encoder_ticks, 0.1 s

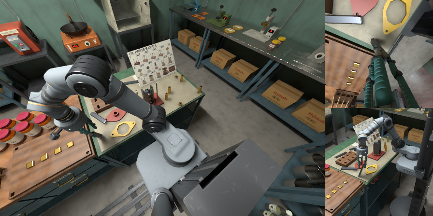R joints -11 -47 25 100 -19 63 63, 418 340 149, 4 0 -100, -36 -93 -2, 45. Torso joints 724. Base. Camera -2 129 746, 46 -31 -83, -56 -83 0
1926,1511,2332,3181,1830,2770,2764,45,724,0,0,2048

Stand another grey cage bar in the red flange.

1922,1540,2344,3136,1820,2800,2729,43,724,0,0,2048
